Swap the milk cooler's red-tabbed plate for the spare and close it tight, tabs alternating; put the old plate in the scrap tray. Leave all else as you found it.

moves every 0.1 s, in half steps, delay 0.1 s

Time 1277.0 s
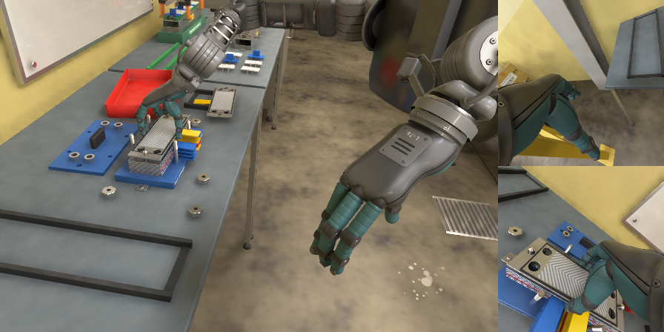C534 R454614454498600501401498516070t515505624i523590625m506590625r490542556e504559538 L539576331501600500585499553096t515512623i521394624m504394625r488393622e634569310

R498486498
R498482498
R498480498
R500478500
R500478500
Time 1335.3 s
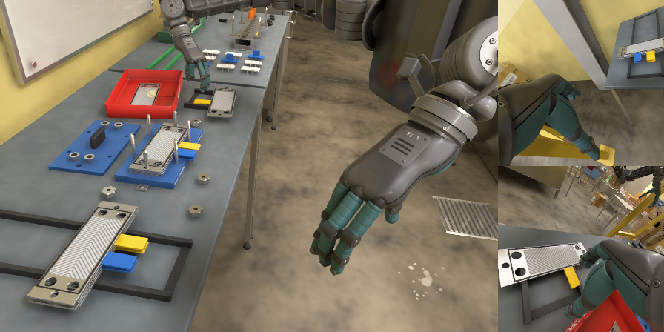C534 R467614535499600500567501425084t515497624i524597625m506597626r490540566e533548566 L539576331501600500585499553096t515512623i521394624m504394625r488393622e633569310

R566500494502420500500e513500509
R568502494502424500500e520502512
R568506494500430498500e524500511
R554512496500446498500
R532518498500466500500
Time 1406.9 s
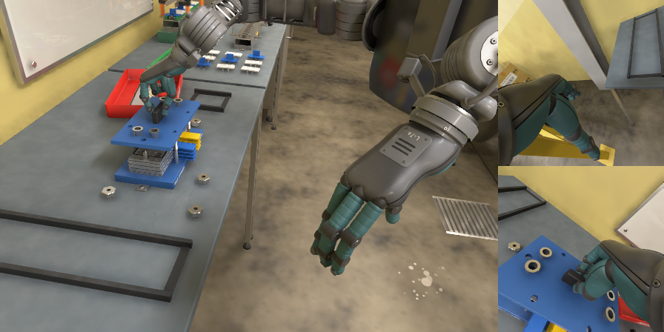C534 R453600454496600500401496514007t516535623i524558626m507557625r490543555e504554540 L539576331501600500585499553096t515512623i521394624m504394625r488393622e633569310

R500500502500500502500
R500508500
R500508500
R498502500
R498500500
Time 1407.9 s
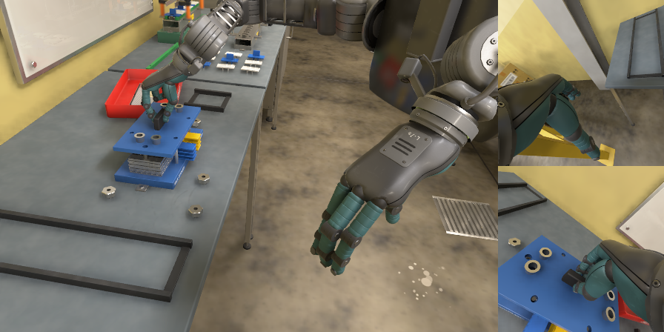C534 R454604454495600500401495514007t515535624i524557626m507557625r490543555e504555540 L539576331501600500585499553096t515512623i521394624m504394625r488393622e633569310

hold
R498498500500502500500
R498504500500504500500
R498508500
R498506500e500498500
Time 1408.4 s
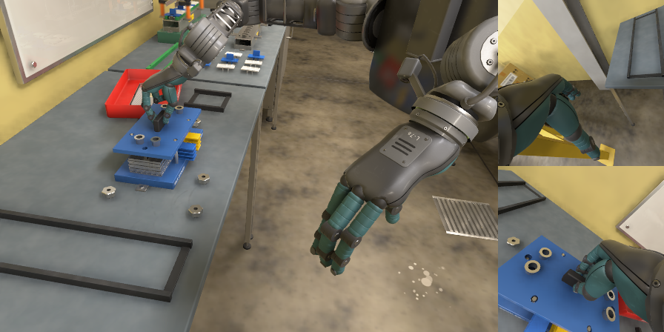C534 R454605454495600500401495515007t515535624i524557626m507557625r490543555e504556540 L539576331501600500585499553096t515512623i521394624m504394625r488393622e633569310

R498506500e500496502
R498506500e500498502
R498504500
R498500500
R498498500
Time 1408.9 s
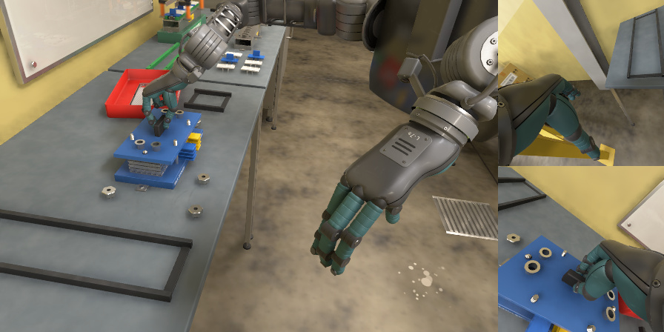C534 R454609454496600500401496515007t515535624i524557626m507557625r490543555e504556539 L539576331501600500585499553096t515512623i521394624m504394625r488393622e633569310

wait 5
R500496502
hold
hold
hold
R498500500t502527488i497485493m498485492
Rt499500500i500499500m500499500
Rt500498500i500502500m501502500
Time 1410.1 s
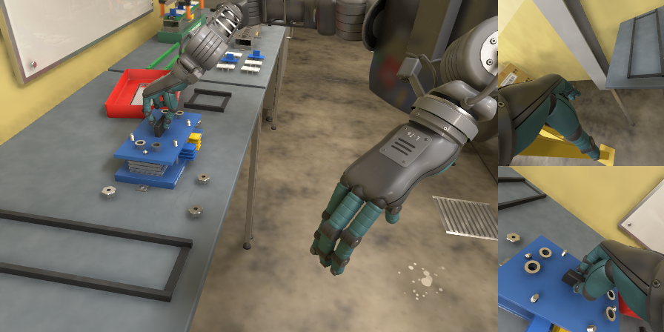C534 R454609454495600500401495515007t515535624i523557626m506557625r490543555e504556540 L539576331501600500585499553096t515512623i521394624m504394625r488393622e633569310

Rt501497500i500505500m502504500
Rt501492499i500510499m501510499r500499503
Rt500486500i500515500m500515500r500499505
Rt500489500i500511500m499511500r500499505
Rt500495500r500499505
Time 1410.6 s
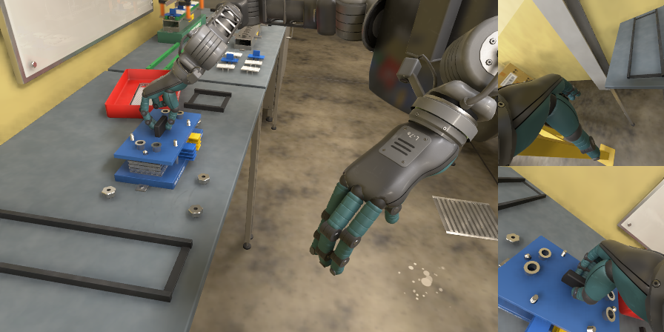C534 R453609454495600500401495515027t515526624i523567625m507567625r490542558e504556540 L539576331501600500585499552096t515512623i521394624m504394625r488393622e633569310

Ri500501500r500499505
Rt500501501r500499505
Rr500499503
hold
hold
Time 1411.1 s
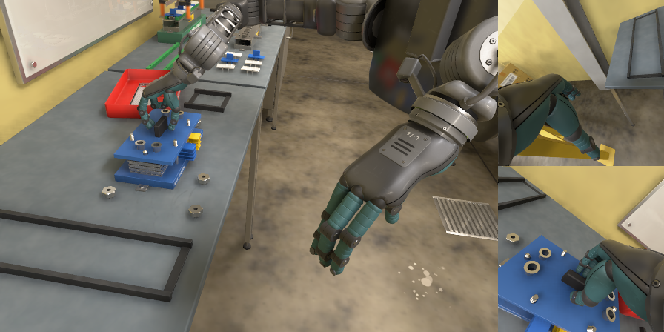C534 R453609454495600500401495515037t515521625i523573625m506573625r490541566e504556540 L539576331501600500585499553096t515512623i521394624m504394625r488393622e633569310

hold
hold
hold
R502498500
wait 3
R500474498t500499500
R503448494500496500500
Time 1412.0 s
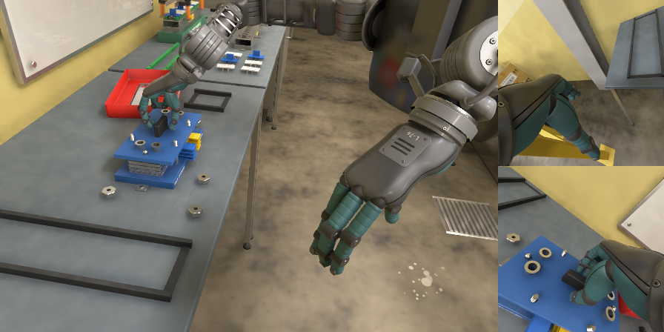C534 R454608454496600500401496515037t515521625i523573625m506573625r490540566e504556540 L539576331501600500585499552096t515512623i521394624m504394625r488393622e633569310

R516448466500486498500
R531464436500474498500
R542482414500464498500e475494459
R545494408500458498500
R545500408500452498500
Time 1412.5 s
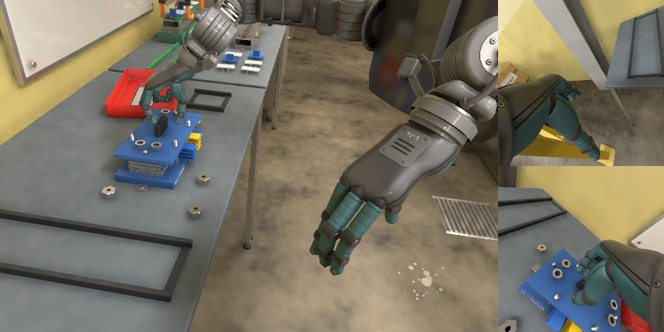C534 R461599440497600499400497494038t515520625i523573625m506573625r490540566e501554534 L539576331501600500585499553096t515512623i521394624m504394625r488393622e633569310

R543502408500450498500
R543502408500448498500
R545504408500446498500
R545512408500448498500e482504450
R542524412500450498500
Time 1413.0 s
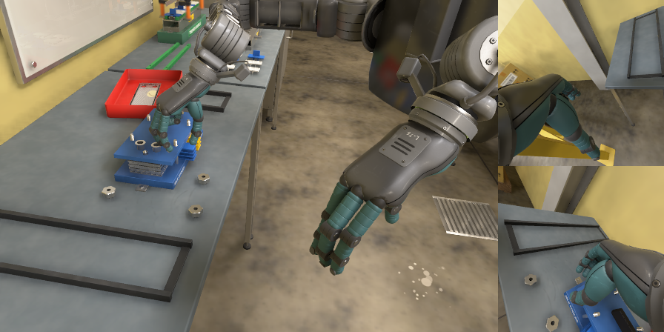C534 R473599416498600499414498449038t515520625i523573625m506573625r490540566e495556522 L539576331501600500585499553096t515512623i521394624m504394625r488393622e633569310

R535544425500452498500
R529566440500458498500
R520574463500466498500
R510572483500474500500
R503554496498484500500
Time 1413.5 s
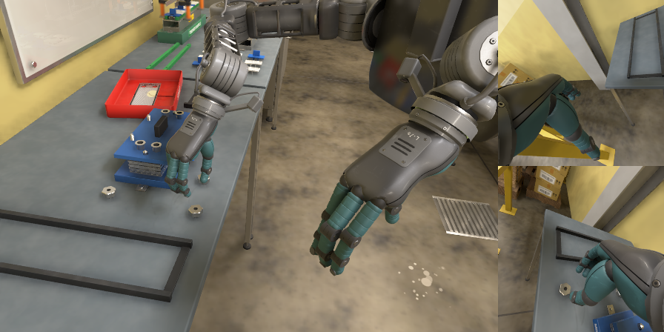C534 R481614400500600501439500421038t515520625i523573625m506573625r490540566e493561511 L539576331501600500585499553096t515512623i521394624m504394625r488393622e634569310

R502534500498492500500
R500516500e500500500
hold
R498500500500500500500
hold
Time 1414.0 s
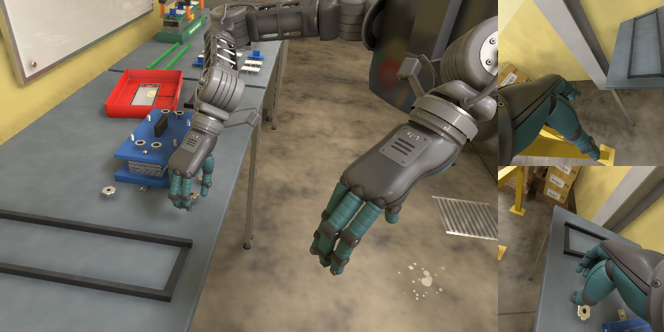C534 R481621399500600500444500417038t515520625i523573625m506573625r490540566e493564511 L539576331501600500585499553096t515512623i521394624m504394625r488393622e633569310

R500494500
R500474500
R498450500
R497426506
R494416515
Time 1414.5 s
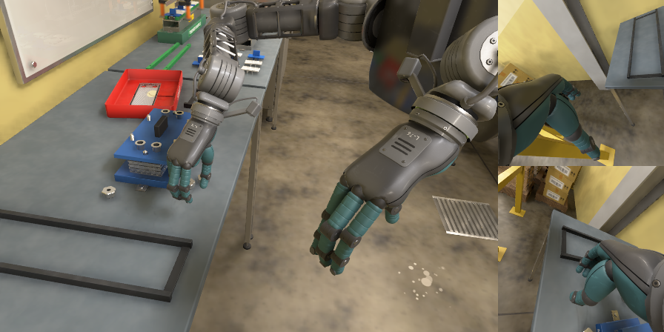C534 R481613399500600500444500417038t515520625i523573625m506573625r490540566e493562511 L539576331501600500585499553096t515512623i521394624m504394625r488393622e633569310

R488432538
R482462554
R484518552e516498548
R490564535e512510535
R496582519
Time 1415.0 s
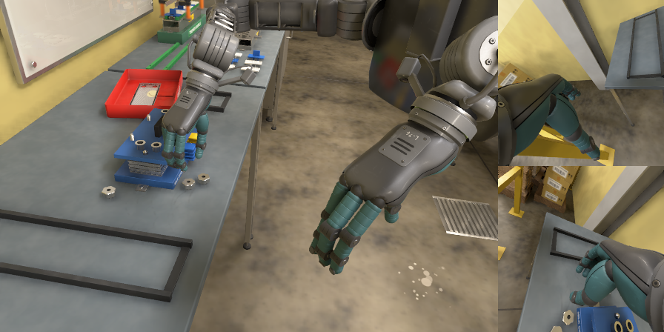C534 R477606410500600500444500417038t515520625i523573625m506573625r490540566e495557521 L539576332501600500585499552096t515512623i521394624m504394625r488393622e634569310

R499572508
R498550502
R500534502
R500516500
hold
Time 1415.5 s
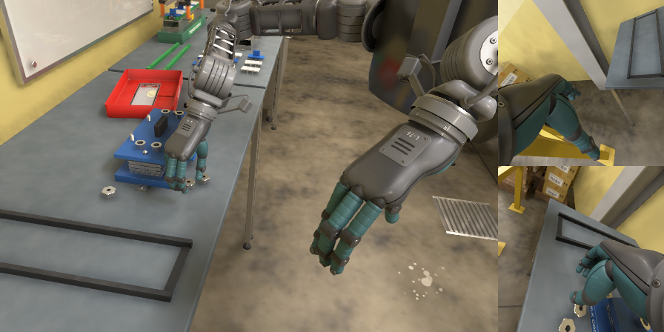C534 R477620412500600500444500417038t515520625i523573625m506573625r490540566e496562523 L539576331501600500585499553096t515512623i521394624m504394625r488393622e633570310

hold
hold
R495480505
R485458512
R476430521
R471416528
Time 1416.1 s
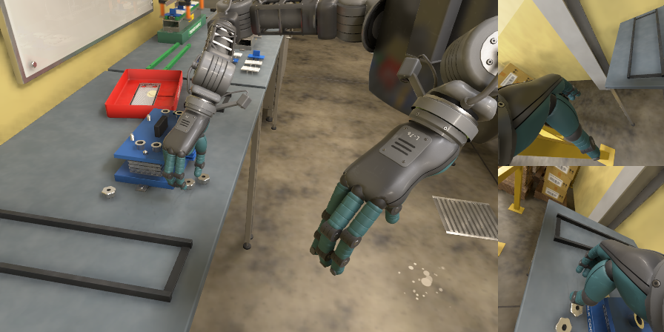C534 R475616413500600500444500417038t515520625i523573625m506573625r490540566e496561524 L539576331501600500585499552096t515512623i521394624m504394625r488393622e633570310

R475426523
R484448516
R493474507e503486508
Re500490502 Le500500502
hold
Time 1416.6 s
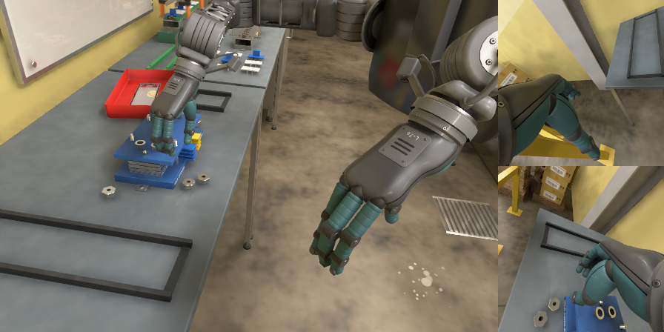C534 R470600418500600500444500417038t515520625i523573625m506573625r490540566e498555528 L539576331501600500585499552096t515512623i521394624m504394625r488393622e633569310

R500502500
R500496502
R505484507
R510480515
R513522521
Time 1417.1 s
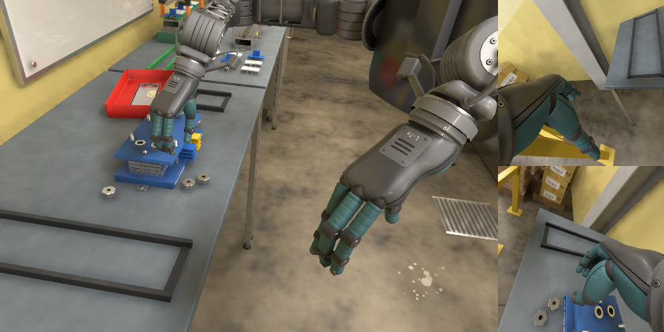C534 R471599418500600500444500417038t515520625i523573625m506573625r490540566e498554529 L539576331501600500585499553096t515512623i521394624m504394625r488393622e633570310

R513572523500500498500
R512596517
R507588507
R500566502
R498542500
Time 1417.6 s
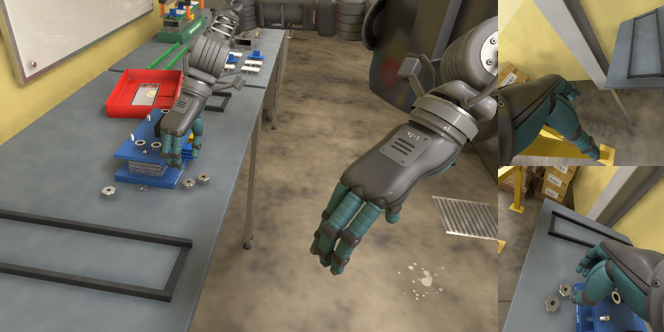C534 R473615423501600500444500417038t515520625i523573625m506573625r490540566e501559533 L539576331501600500585499553096t515512623i521394624m504394625r488393622e633570310

R500522500
hold
hold
hold
R500522500500498500500
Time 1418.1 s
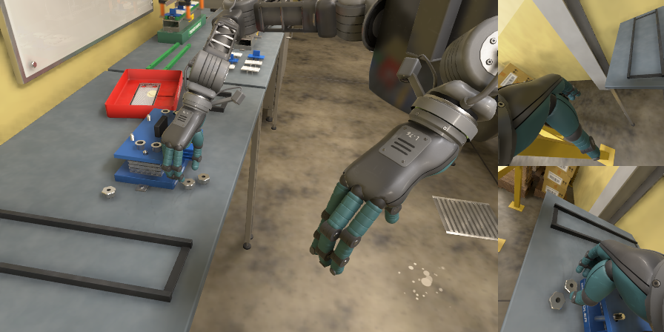C534 R473620423500600500444500417038t515520625i523573625m506573625r490540566e501561533 L539576331501600500585499552096t515512623i521394624m504394625r488393622e633570310

R502542500e497504492
R504554502r500500501e497508492
R506562503503498496500
R509560507
hold
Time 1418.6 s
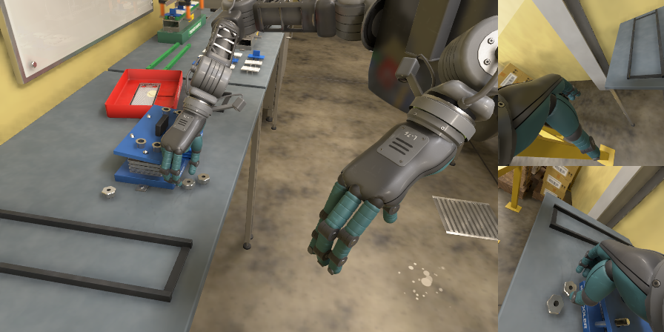C534 R472622421494600497446494416038t515520625i523573625m506573625r491537561e500561532 L538576331500600500585500552096t515512623i521394624m504394625r488393622e633570310

Rr499503506
Rr499503507
R513552510r499504507
R513530509r499504508
R511500509
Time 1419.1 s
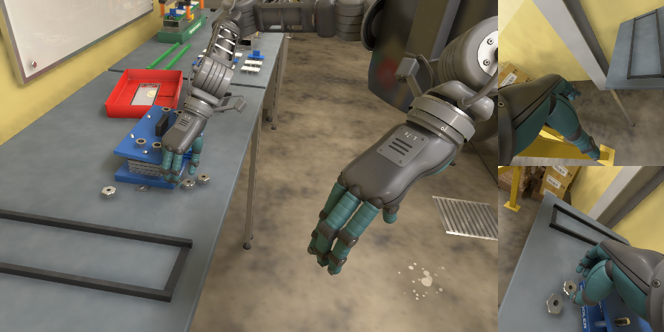C534 R472622421493600498446494416038t515520625i523573625m506573625r490538562e501561532 L538576331500600500585500552096t515512623i521394624m504394625r488393622e633570310

R509460505r500504507
R504422500r500504505
R498398498r500500499
R496406500r500498497
R498470502
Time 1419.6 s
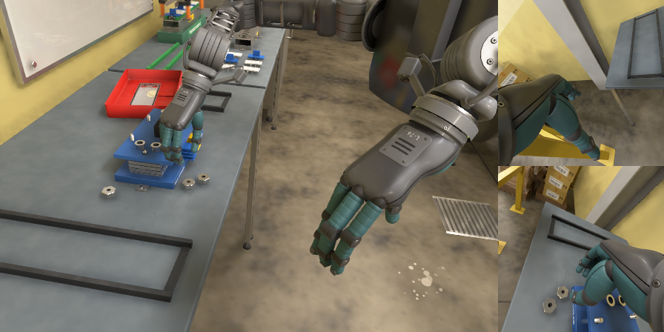C534 R473606422499600500445499416038t515520625i523573625m506573625r490542569e500557533 L539576331500600500585500553096t515512623i521394624m504394625r488393622e633570310

R500540502r500499498
R502578502e502518502
R502576500e500514496
R500558500
R500540502
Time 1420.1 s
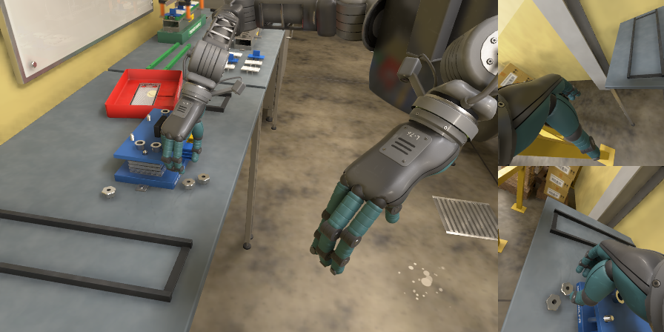C534 R473617423500600500446500416038t515520625i523573625m506573625r490540566e500558533 L539576331501600500585499553096t515512623i521394624m504394625r488393622e633570310

R500520502
hold
hold
R500514498
R500528498
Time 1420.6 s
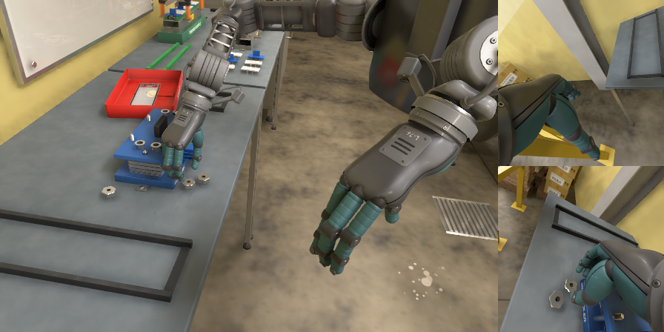C534 R473620423500600500446500416038t515520625i523573625m506573625r490540566e501560533 L539576331501600500585499552096t515512623i521394624m504394625r488393622e633570310

R502540500
R504552502
R506556503r500501502
R509558505r500502504
R509558507r500503505
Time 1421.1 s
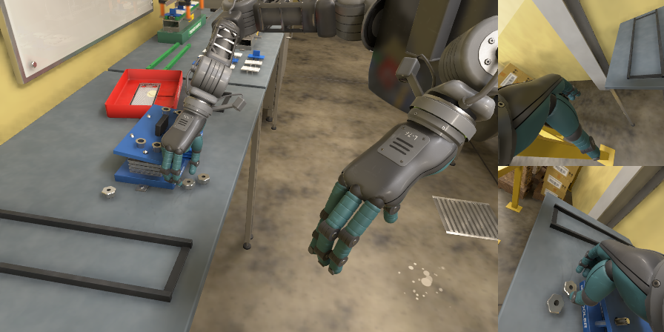C534 R472622421494600497446495416038t515520625i523573625m506573625r490538562e501561532 L538576331500600500585500552096t515512623i521394624m504394625r488393622e633570310

Rr500503507
Rr500504507
Rr499504508
R511552509r499505508
R511528509r499505509
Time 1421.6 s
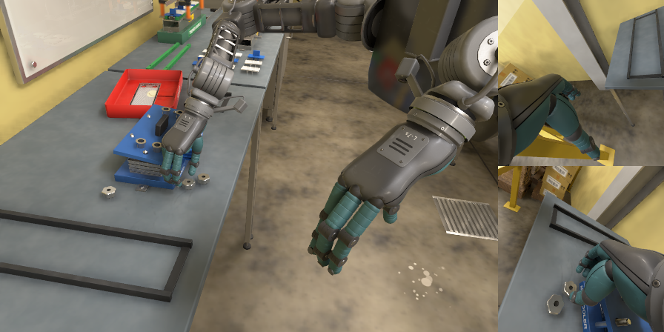C534 R472623421492600497446493416038t515520625i523573625m506573625r491538562e501562532 L538576332500600500585500552096t515512623i521394624m504394625r488393622e633570310

R509500507
R504460503
R500422500r499503504
R498396498r500499498e496462500
R500408502r500498496e498466504
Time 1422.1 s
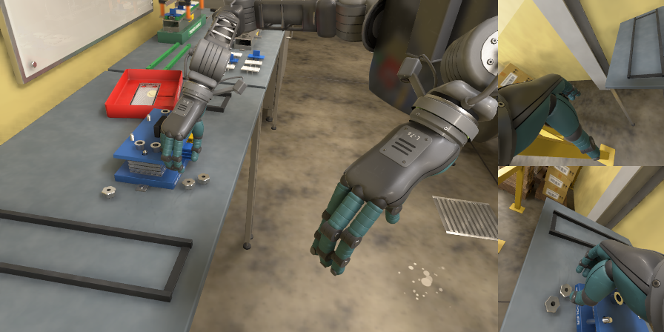C534 R473611422499600500445499416038t515520625i523573625m506573625r489543571e500559533 L539576331501600500585499553096t515512623i521394624m504394625r488393622e633570310

R500472502e500490504
R500542502e500508498
R502578502r500499499
R500576502
R500560500
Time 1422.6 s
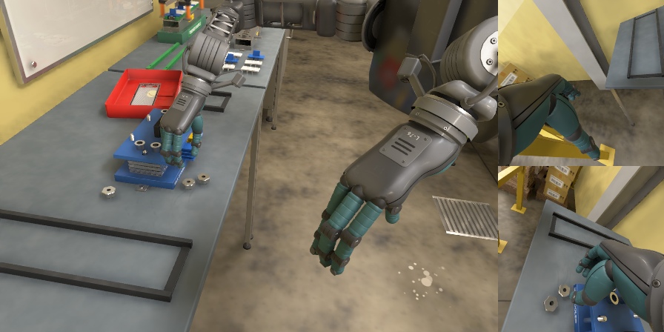C534 R473613423500600500446500416038t515520625i523573625m506573625r490540566e500557533 L539576331501600500585499553096t515512623i521394624m504394625r488393622e633570310

R500538500
R500518500
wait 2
R500500500
R500502500
R500514500
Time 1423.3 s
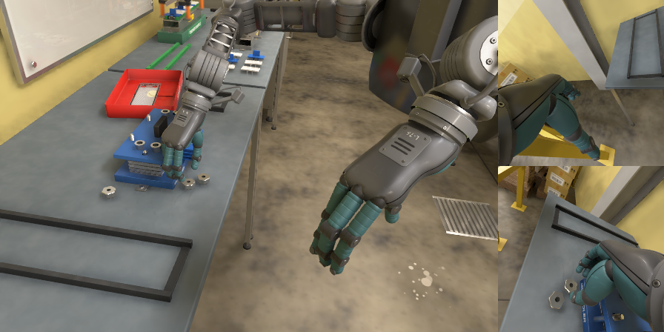C534 R473620423500600500446500416038t515520625i523573625m506573625r490540566e500560533 L539576331501600500585499552096t515512623i521394624m504394625r488393622e633570310

R502528500
R502540500
R504552502
R506556503503502494500
R509558505r501502503
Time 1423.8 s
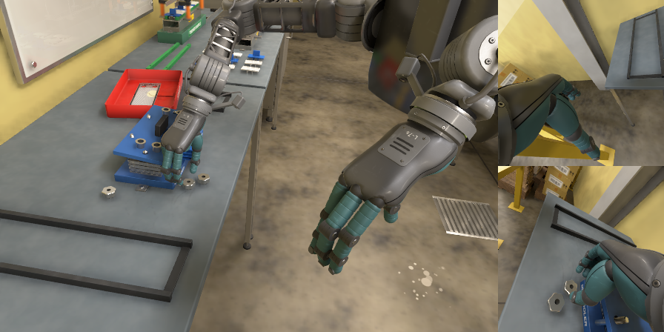C534 R472622421496600498446496416038t515520625i523573625m506573625r490538563e501561532 L539576331500600500585500552096t515512623i521394624m504394625r488393622e633570310

R509558507
Rr500503505
R511556511r500504506
Rr499504507
R509552511
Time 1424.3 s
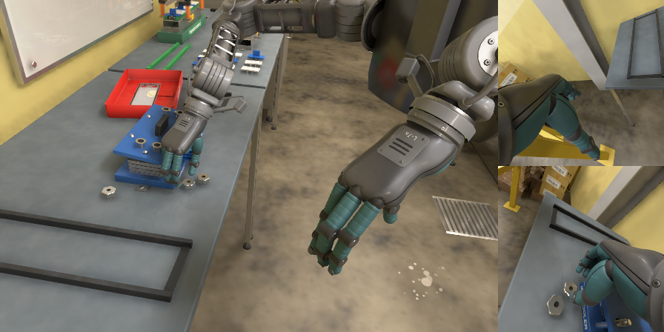C534 R472623421493600497445493416038t515520625i523573625m506573625r491538561e501562532 L538576331500600500585500553096t515512623i521394624m504394625r488393622e633570310

R503528506r499504508
R498504498r499505508
R497494494r499504508
R502490496503498490500r499504506
R508490501506486501500r500503505
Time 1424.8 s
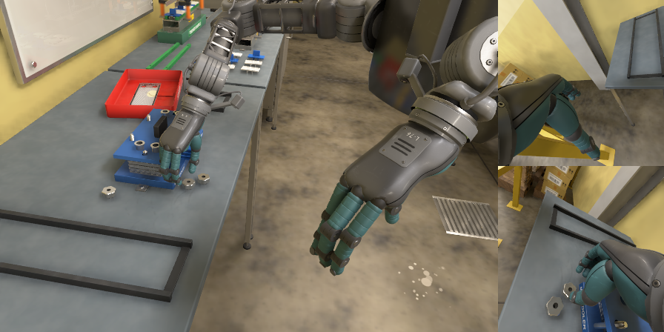C534 R472621420498600500445498417038t515520625i523573625m506573625r490542569e500562531 L539576331501600500585500553096t515512623i521394624m504394625r488393622e633570310

R512490503510476513500r500499499
R514494502510470519500r500498497
R512496503511468521500e500490502
R510496503509468521500r500498496e500488504
R510496503507468521500e503492508
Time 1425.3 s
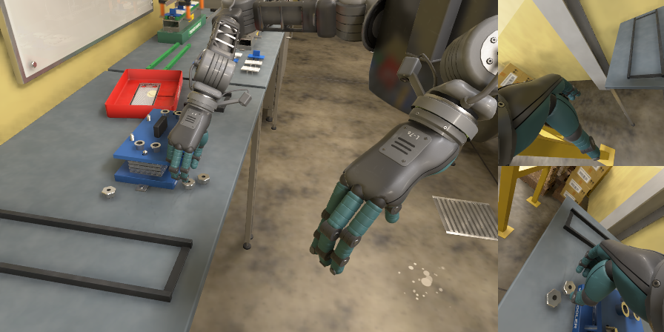C534 R474619421483598506466500406038t515520625i523573625m506573625r489542568e500560531 L539576331501600500585499552096t515512623i521394624m504394625r488393622e633570310

R512498503505468522500e505498509
R512494503505472522500e505496511
R508496503504482514500e503494506
R502500502500494504500
hold
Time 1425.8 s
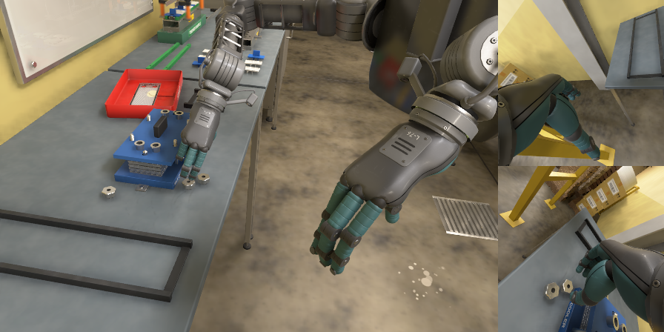C534 R476618422466594504488500401038t515520625i523573625m506573625r490540566e501558533 L539576331501600500585499552096t515512623i521394624m504394625r488393622e633570310

hold
R496516500
R492530501
R490538501
R490538501
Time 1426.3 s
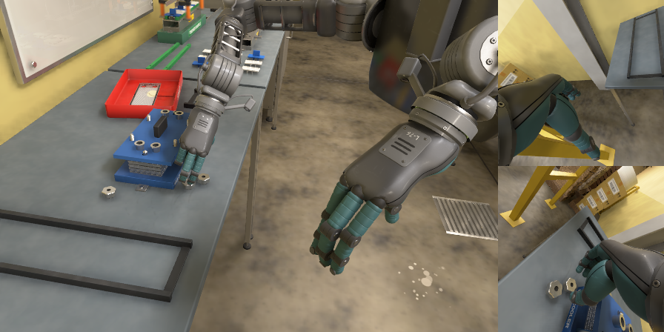C534 R475622422466594504488500401038t515520625i523573625m506573625r490540566e501559533 L539576331501600500585499553096t515512623i521394624m504394625r488393622e633570310

R494532501
R498522500
R500512500
hold
hold
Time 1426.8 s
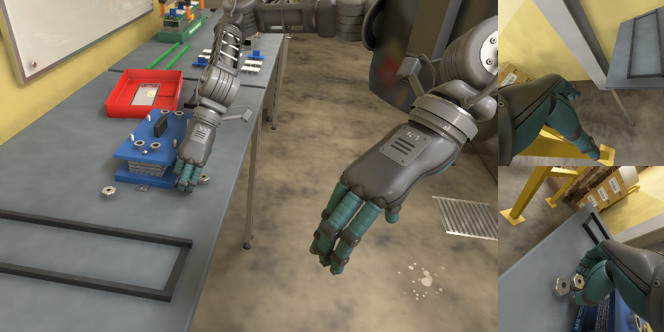C534 R474628422466594504488500401038t515520625i523573625m506573625r490540566e500561532 L539576331501600500585499552096t515512623i521394624m504394625r488393622e633570310

Rt500506500i500495500m500495500
hold
Rt500506500i500495500m500495500
Rt500506500i500495500m500495500
Rt500506500i500495500m500495500
Rt500501500i500497500m500495500
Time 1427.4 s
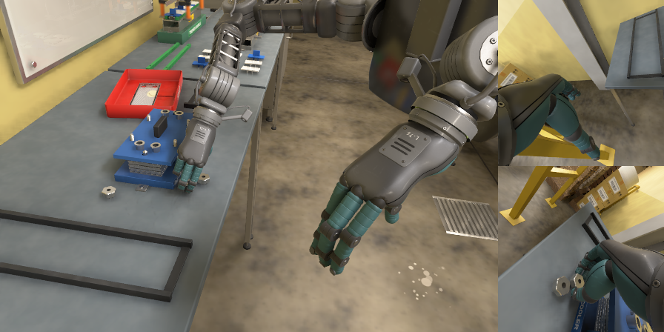C534 R474627422466594504488500401025t515527625i523568626m506566625r490540566e500562532 L539576331501600500585499552096t515512623i521394624m504394625r488393622e633570310

Rt500504498m500499499
Rt501509497i500496498m500498498r500500499
Rt501515496i500494498m500496498r500500497
Rt501515496i499492498m500494498
Rr500500497
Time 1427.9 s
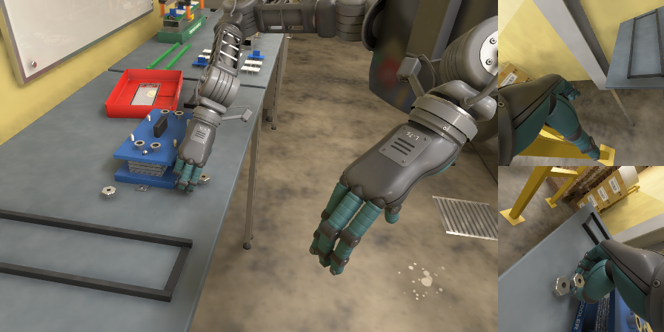C534 R474628422466594504488500401023t515529624i524568625m506565625r490540564e500562532 L539576331501600500585499553096t515512623i521394624m504394625r488393622e633570310

Rt501513497r500500497
hold
Rr500501497
hold
Rr500501497
hold
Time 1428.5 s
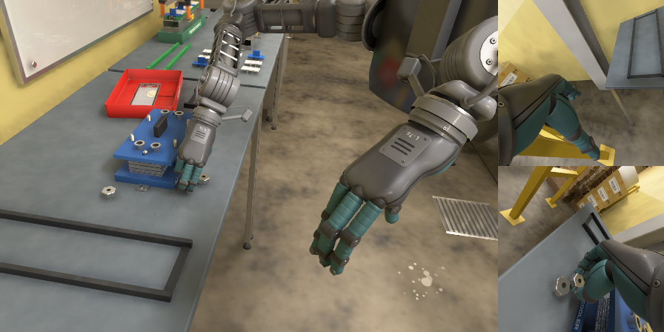C534 R474627422466594504488500401023t515529624i523567626m506565625r490541559e501562532 L539576331501600500585499553096t515512623i521394624m504394625r488393622e633570310

R503500492
R507496475r500501498
R513494454
R516494436t502511497i500494498m500496498r500501499
R517500438t502509498m500496499
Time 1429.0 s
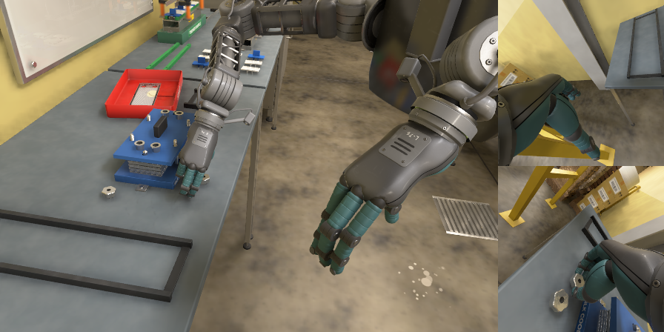C534 R476627415466594504488500401023t515528624i523567626m506565625r490542556e499563528 L539576331501600500585499553096t515512623i521394624m504394625r488393622e633570310

R514504452
R507506475t500505499i499497500m500498500
R503504492t499500500i499500500m500500499
Rt499498500i500502501m500502500
Rt500497500i500505500m500504500
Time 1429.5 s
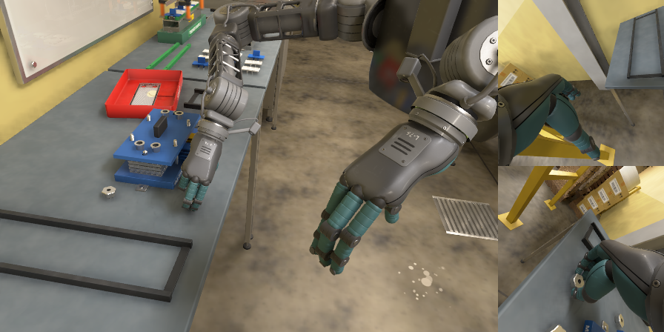C534 R478627407466594504487500401025t515527625i524567625m507565625r490543556e495566518 L539576331501600500585499552096t515512623i521394624m504394625r488393622e633570310

Rt500492499i500509500m500508500r500499502
Ri500510500m500507500r500499505
Rt500496500i500509500r500499505
Rr500499506
Rr500499505
